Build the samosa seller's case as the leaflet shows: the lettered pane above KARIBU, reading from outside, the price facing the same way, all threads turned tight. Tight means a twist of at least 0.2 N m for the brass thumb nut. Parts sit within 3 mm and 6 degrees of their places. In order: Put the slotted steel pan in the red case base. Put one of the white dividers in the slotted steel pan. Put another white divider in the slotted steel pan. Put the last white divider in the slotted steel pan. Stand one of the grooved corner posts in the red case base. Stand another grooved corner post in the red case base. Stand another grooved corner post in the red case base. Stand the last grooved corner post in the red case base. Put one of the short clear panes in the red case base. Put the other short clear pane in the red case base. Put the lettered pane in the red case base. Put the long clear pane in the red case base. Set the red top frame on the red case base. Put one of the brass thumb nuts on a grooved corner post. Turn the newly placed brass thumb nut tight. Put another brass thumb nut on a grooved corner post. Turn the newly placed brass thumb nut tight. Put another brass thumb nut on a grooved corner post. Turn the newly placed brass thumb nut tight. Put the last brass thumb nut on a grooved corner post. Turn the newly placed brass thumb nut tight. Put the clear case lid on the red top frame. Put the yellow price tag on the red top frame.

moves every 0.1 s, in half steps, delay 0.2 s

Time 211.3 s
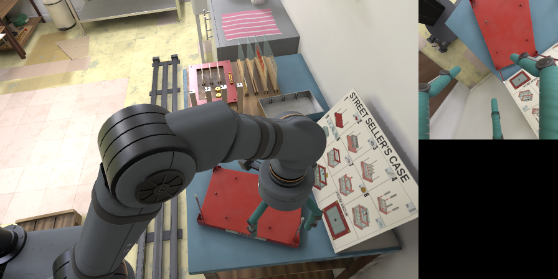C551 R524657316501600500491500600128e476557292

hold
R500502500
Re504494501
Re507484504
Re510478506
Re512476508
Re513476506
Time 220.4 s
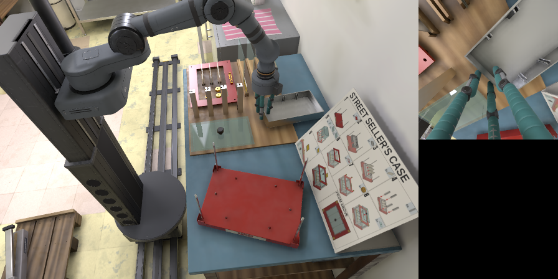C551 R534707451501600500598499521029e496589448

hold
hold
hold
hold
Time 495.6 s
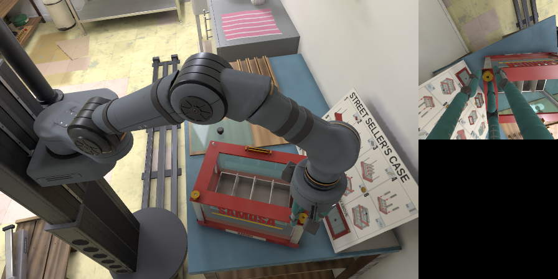C551 R542667318500600500411500454034e490569332

hold
hold
hold
hold
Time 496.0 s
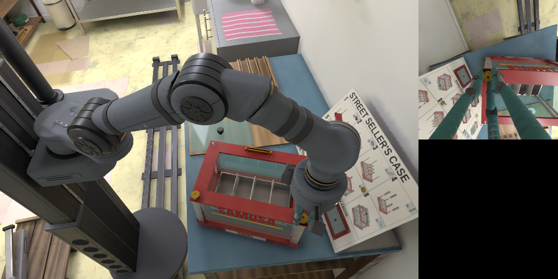C551 R542667318500600500413500450023e490569332

R498500499500508500500
R498500499500550500500
R498500499500594500500
R498500499500614500500
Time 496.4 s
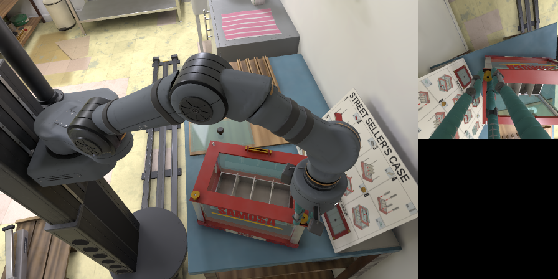C551 R542667318500600500407500464022e490569332

R498500499500620500500
R498500499499620502500
R498500499499620502500
R498500499500620500500
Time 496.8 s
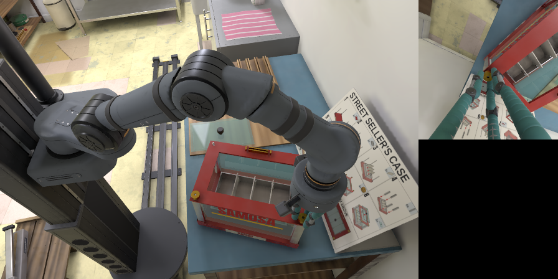C551 R542667318500600500407500538022e490568333

R497500500500620500500
R497500500499618502500
R497500500500618503500
R497500500500620500500
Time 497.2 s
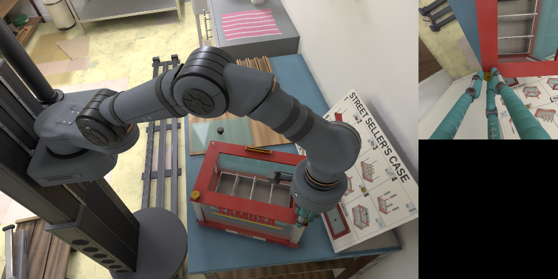C551 R542667318500600500470500596022e491568334

R497500500500620500500
R497500500499620502500
R497500500500620503500
R497500500500620503500
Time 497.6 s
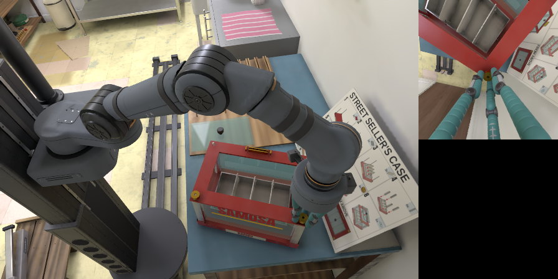C551 R542667318500600500564500577022e492569337

R497500500500618500500
R499500502499618502500
R499500502499620502500
R499500502499620502500
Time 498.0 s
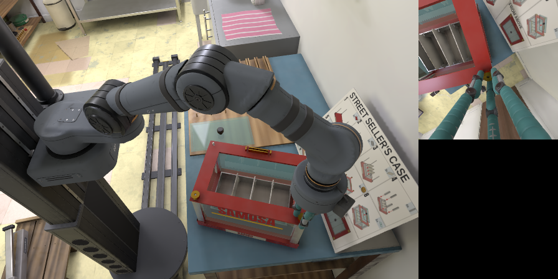C551 R542667318500600500600500510022e492570338

R499500502499618502500
R499500502499618502500
R499500502499618502500
R499500502499620502500
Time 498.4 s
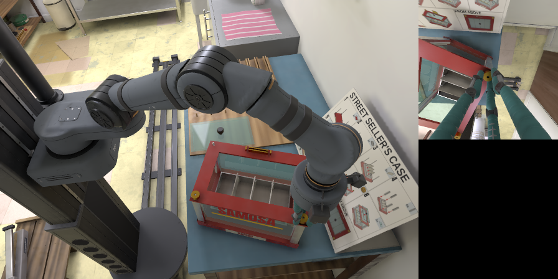C551 R542667318500600500571500429022e492571340

R499500502499620502500
R499500502499618502500
R499500502500612503514
R500500500500570503500
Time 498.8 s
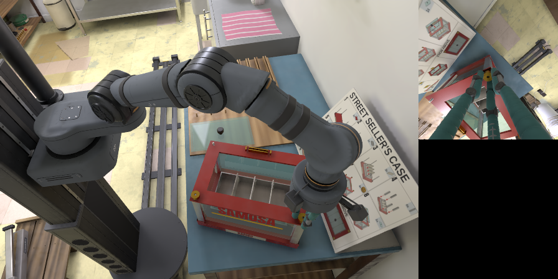C551 R542667318501600500479500402022e492574343

R500500500500526500500
hold
hold
hold
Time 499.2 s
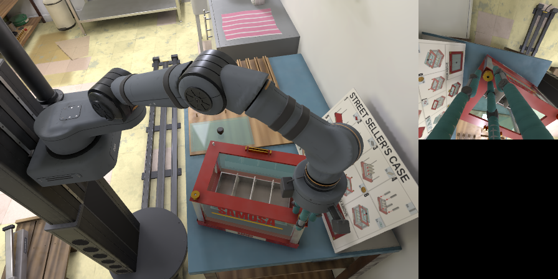C551 R542667318500600500449500414036e492575343

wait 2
R500500500500450500500
R500500500500402500500
R500500500500382500500
R500500500500382500500
